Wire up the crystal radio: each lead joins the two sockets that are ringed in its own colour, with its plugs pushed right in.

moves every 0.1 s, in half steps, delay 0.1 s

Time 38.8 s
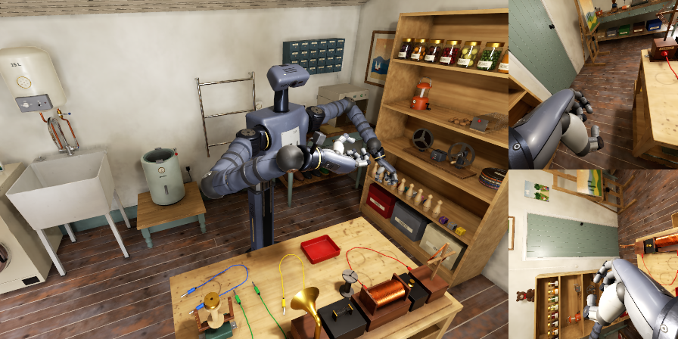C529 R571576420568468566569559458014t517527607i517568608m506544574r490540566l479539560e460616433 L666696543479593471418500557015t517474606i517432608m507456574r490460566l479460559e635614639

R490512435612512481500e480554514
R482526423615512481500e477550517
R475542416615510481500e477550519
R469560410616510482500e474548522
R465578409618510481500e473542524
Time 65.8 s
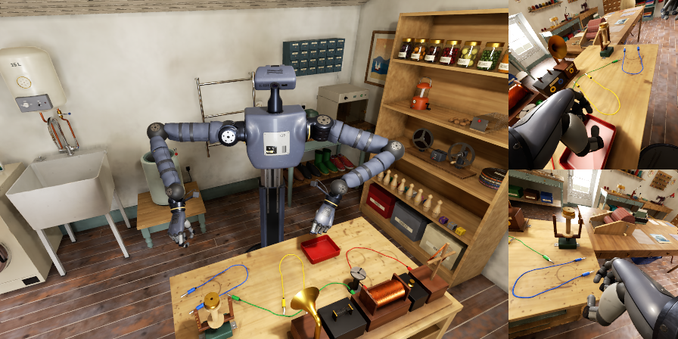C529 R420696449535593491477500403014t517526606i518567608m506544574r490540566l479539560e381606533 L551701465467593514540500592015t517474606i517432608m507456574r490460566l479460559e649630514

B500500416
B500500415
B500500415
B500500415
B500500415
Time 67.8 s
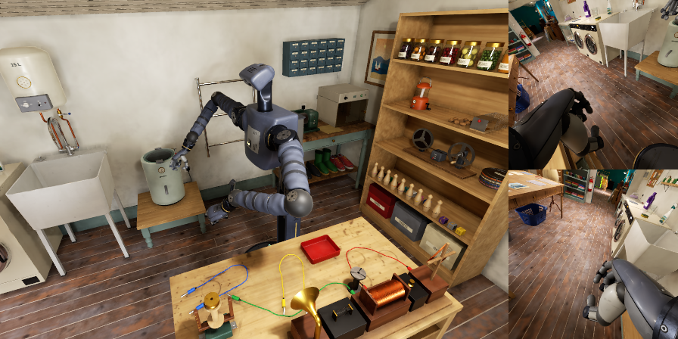C529 R375696601507593465402500479014t517526606i518567608m506544574r490540566l479539560e434607674 L446701490499593536600500504015t517474606i517432608m507456574r490460566l479460559e530630423

B500500468
R500498497 B500500474
B500500480
B500500486
R500500497 L501500499 B500500491
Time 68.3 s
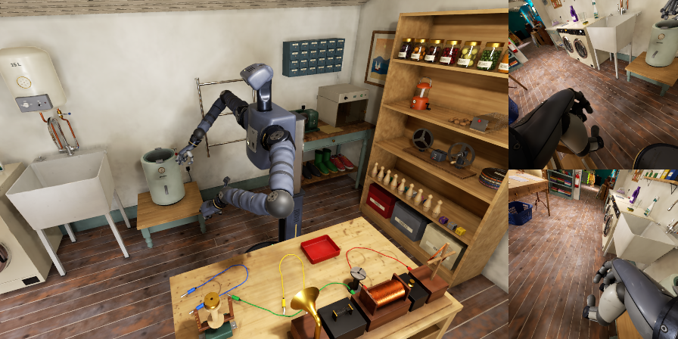C529 R379696615504593464401500489014t517526606i518567608m506544574r490540566l479539560e448607683 L439701497502593536600500494015t517474606i517432608m507456574r490460566l479460559e515630422

hold
R500500500 B505500499
B515500501
B526500501
B536500501
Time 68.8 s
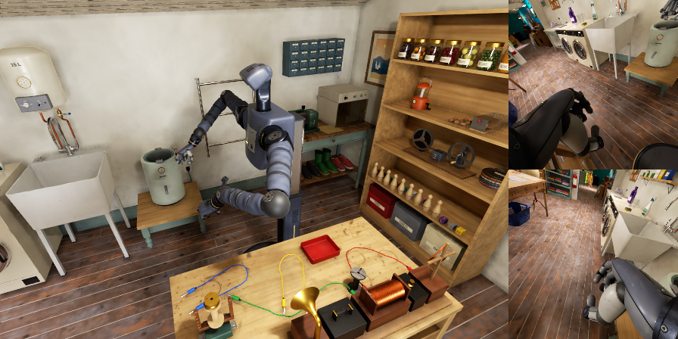C529 R377696615503593464401499490014t517526606i518567608m506544574r490540566l479539560e447607683 L435701497502593536600500493015t517474606i517432608m507456574r490460566l479460559e510630421

B545500501
L494502497 B553500501
B559500501
B563500501
B565500501
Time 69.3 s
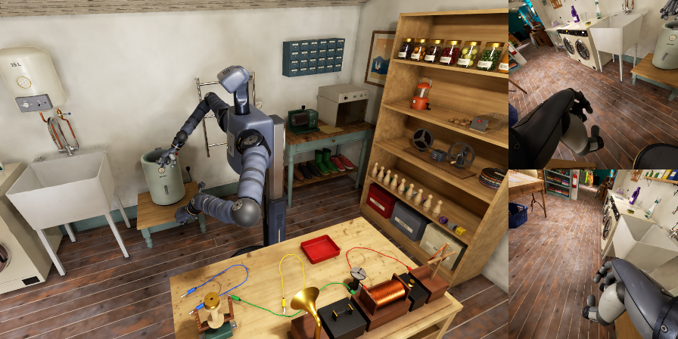C529 R350696605503593464401499490014t517526606i518567608m506544574r490540566l479539560e423607673 L409701487502593536600500493015t517474606i517432608m507456574r490460566l479460559e486630412

B566500501
B566500501
B564500501
B559500501
B552500500
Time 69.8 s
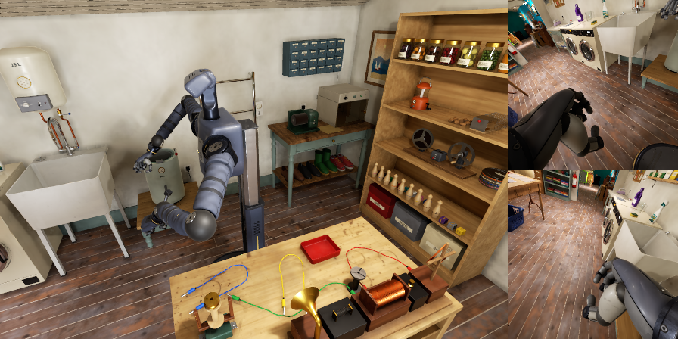C529 R316696591504593464401500489014t517526606i518567608m506544574r490540566l479539560e389607660 L375701473503593536600500493015t517474606i517432608m507456574r490460566l479460559e453630399

B545500500
B537500500
B527500501
B516500501
hold
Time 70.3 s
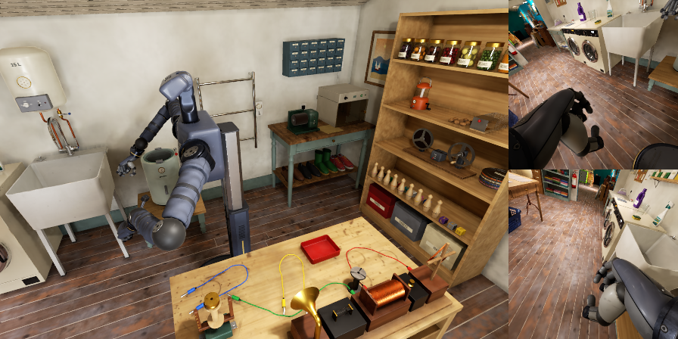C529 R297696584504593464401500489014t517526606i518567608m506544574r490540566l479539560e367607652 L356701466503593536600500493015t517474606i517432608m507456574r490460566l479460559e432630391

B500500504
B499500512
B500500521
R496500496 B500500530
B500500537
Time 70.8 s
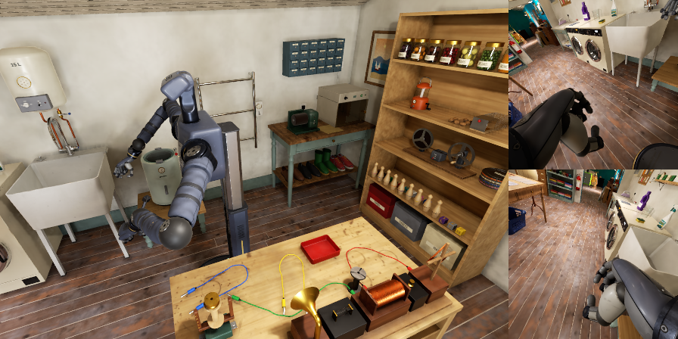C529 R295696578505593464401499485014t517526606i518567608m506544574r490540566l479539560e362607649 L359701463501593536600500498015t517474606i517432608m507456574r490460566l479460559e436630390

R500500497 B500500545
L504498499 B500500551
B500500558
R500500497 B500500563
B500500568
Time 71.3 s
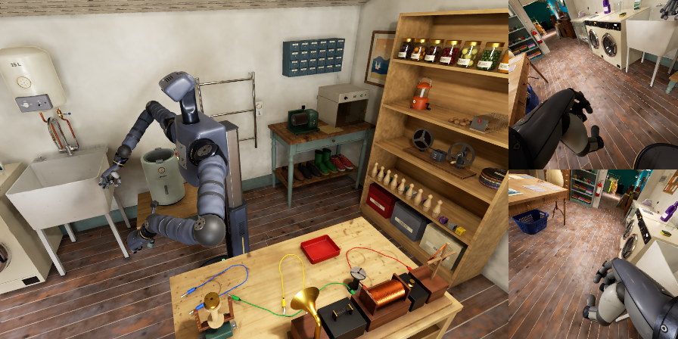C529 R288696549512593466406500466014t517526606i518567608m506544574r490540566l479539560e342607634 L373701449494593535599500517015t517474606i517432608m507456574r490460566l479460559e461630393

B500500572
L503500500 B500500576
B500500579
B500500581
B500500582
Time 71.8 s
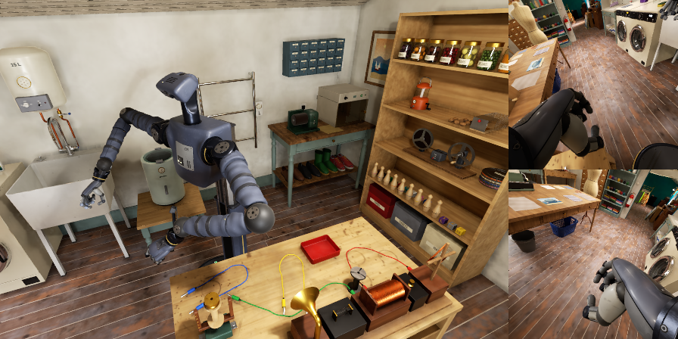C529 R288696506521593471419500441014t517526606i518567608m506544574r490540566l479539560e316608604 L399701434484593532590500544015t517474606i517432608m507456574r490460566l479460559e498630405

L500500500500498500500 B500500582
B500500581
B500500579
L500500500 B500500577
B500500574
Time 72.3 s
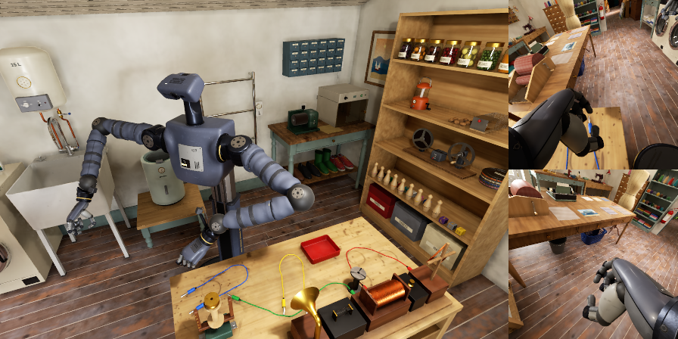C529 R303696463529593479441500419014t517526606i518567608m506544574r490540566l479539560e299608564 L430701428475593526571500570015t517474606i517432608m507456574r490460566l479460559e533630430

B500500570
B500500565
B500500560
B500500553
R499500501 B500500546
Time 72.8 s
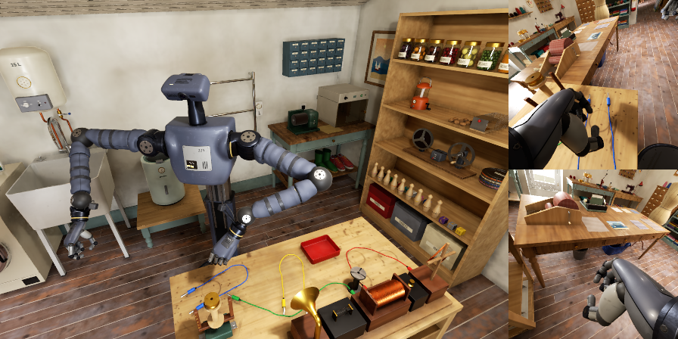C529 R324696432533593487463500407014t517526606i518567608m506544574r490540566l479539560e295608528 L455701430469593519551500586015t517474606i517432608m507456574r490460566l479460559e555630459

B500500539
L497500500 B500500532
R499500501 L497500500500502500500 B500500524
B500500516
R499498501 B500500508
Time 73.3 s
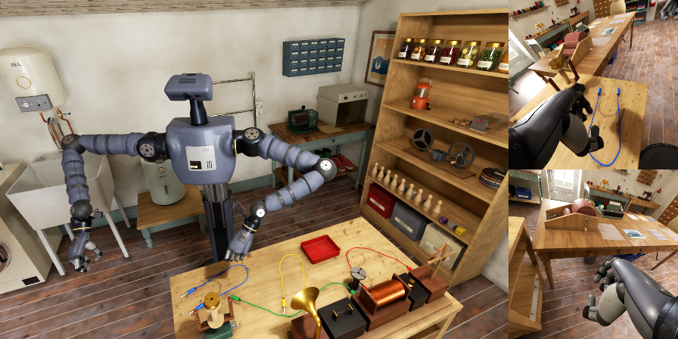C529 R337696419535593491475500403014t517526606i518567608m506544574r490540566l479539560e297607508 L468701433467593515541500591015t517474606i517432608m507456574r490460566l479460559e564630476

hold
R499500501
hold
hold
hold
L503506489
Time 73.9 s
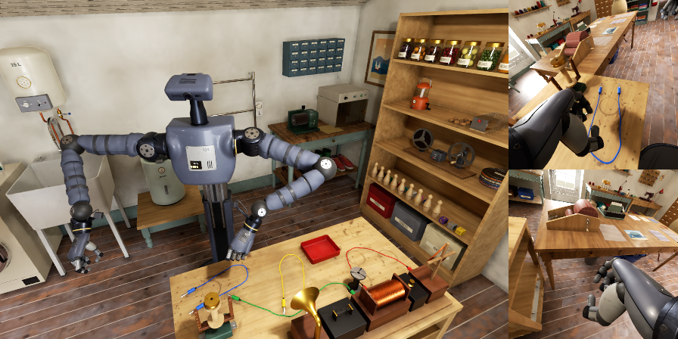C529 R337696418535593491476500403014t517526606i518567608m506544574r490540566l479539560e297607506 L468701433467593515540500592015t517474606i517432608m507456574r490460566l479460559e565630478

L507514476
L512526458
L515536441
L521546424
L524552416
